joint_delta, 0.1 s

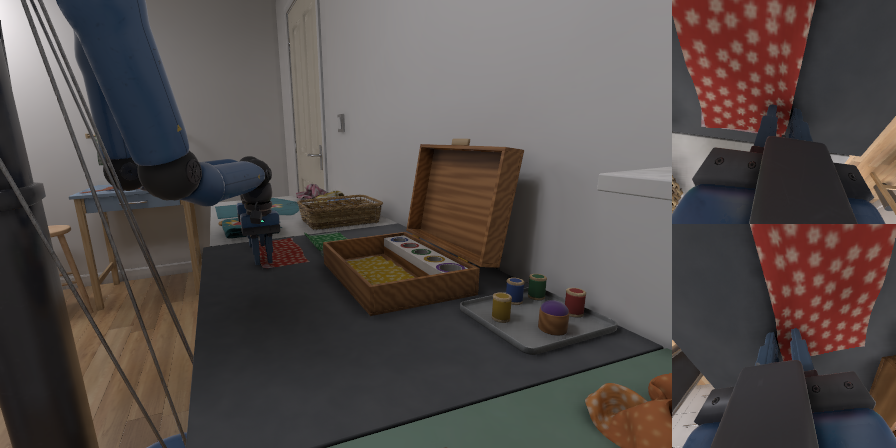R joints -48 11 78 0 -89 -32, 362 101 14, 0 0 -100, 98 -17 0, 22. L joints 9 -6 98 0 -92 -109, 391 267 14, 0 0 -100, -99 17 0, 22. Torso joints 783. Base. Camera 107 -834 332, 44 87 -24, 89 -46 -4

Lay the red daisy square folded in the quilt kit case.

R500502492500506500500 L501502491500507499500 B500500500
